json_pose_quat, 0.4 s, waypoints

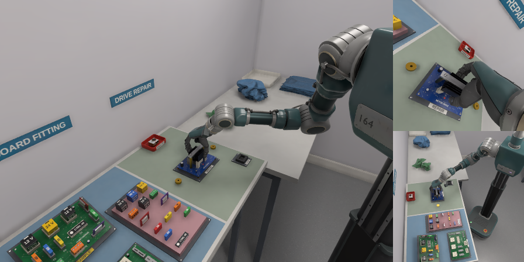R 340 -482 70, 0 0 -100, 69 -72 0, 59, tips 15 10 125, 24 83 126, 7 84 126, -10 40 62, -22 39 56. Base. Camera 542 304 681, -21 -82 -53, -97 24 1
{"arm": {"position": [0.340, -0.482, 0.070], "rotation": [0.001, 0.928, 0.373, -0.002], "gripper": 0.059, "thumb": [0.015, 0.010, 0.125], "index": [0.024, 0.083, 0.126], "middle": [0.007, 0.084, 0.126], "ring": [-0.010, 0.040, 0.062], "little": [-0.022, 0.039, 0.056]}, "base": [0.000, 0.000, 0.000]}

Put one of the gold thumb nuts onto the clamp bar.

{"arm": {"position": [0.346, -0.476, 0.109], "rotation": [0.003, 0.923, 0.385, -0.001], "gripper": 0.058, "index": [0.024, 0.084, 0.126], "middle": [0.006, 0.084, 0.126], "ring": [-0.010, 0.039, 0.066], "little": [-0.021, 0.039, 0.059]}}
